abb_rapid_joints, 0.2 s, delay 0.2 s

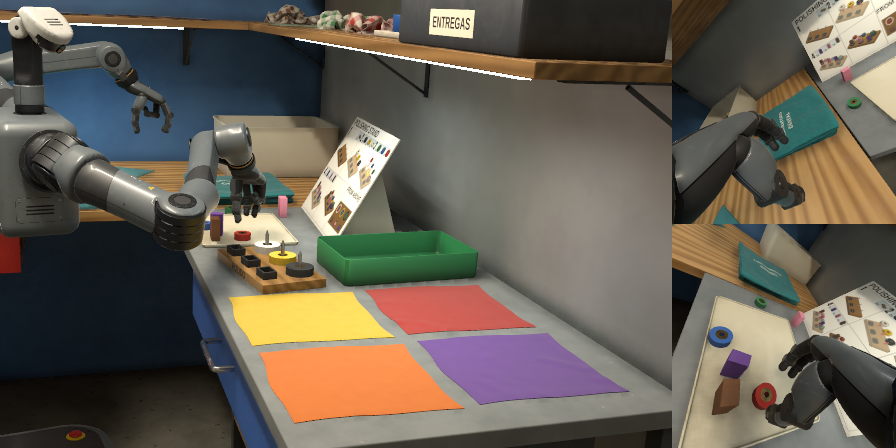R joints 45 61 -36 129 68 -72 24, 519 -88 68, 0 1 -100, 71 71 0, 52, tips 17 13 123, 27 81 125, 6 81 125, -13 41 67. L joints 82 135 -71 118 -68 61 -172, 420 398 208, 1 0 -100, -100 -5 -1, 65, tips 17 -6 124, 27 -87 124, 6 -88 124, -13 -40 67. Torso joints 481. Base. Camera -193 -1966 549, 44 86 -24, 89 -44 5
T_ROB_R: MoveAbsJ [44.5,61.5,-35.7,129.2,68.0,-72.2,23.9], vmax, fine, tool0;
T_ROB_R: g_MoveTo 51.9;
T_ROB_R: Set_thumb [16.9,12.6,123.4];
T_ROB_R: Set_index [26.7,81.2,124.7];
T_ROB_R: Set_middle [5.6,80.9,124.7];
T_ROB_R: Set_ring [-13.1,40.7,67.0];
T_ROB_L: MoveAbsJ [82.3,135.4,-70.9,118.2,-68.3,61.1,-172.4], vmax, fine, tool0;
T_ROB_L: g_MoveTo 64.6;
T_ROB_L: Set_thumb [17.2,-6.2,123.5];
T_ROB_L: Set_index [27.2,-86.9,124.5];
T_ROB_L: Set_middle [5.6,-87.6,124.5];
T_ROB_L: Set_ring [-13.1,-40.3,66.9];
Set_torso [480.8];
Set_base [0.0,0.0,0.0];

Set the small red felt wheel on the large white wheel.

T_ROB_R: MoveAbsJ [41.4,60.6,-39.0,128.8,63.1,-69.4,23.4], vmax, fine, tool0;
T_ROB_R: g_MoveTo 51.8;
T_ROB_R: Set_thumb [17.0,12.3,123.4];
T_ROB_R: Set_index [26.5,81.4,124.7];
T_ROB_R: Set_middle [5.6,81.1,124.7];
T_ROB_R: Set_ring [-13.2,40.7,67.1];
T_ROB_L: g_MoveTo 64.1;
T_ROB_L: Set_thumb [17.1,-6.3,123.5];
T_ROB_L: Set_index [27.6,-87.0,124.5];
T_ROB_L: Set_middle [5.6,-87.8,124.5];
T_ROB_L: Set_ring [-13.2,-39.9,66.8];
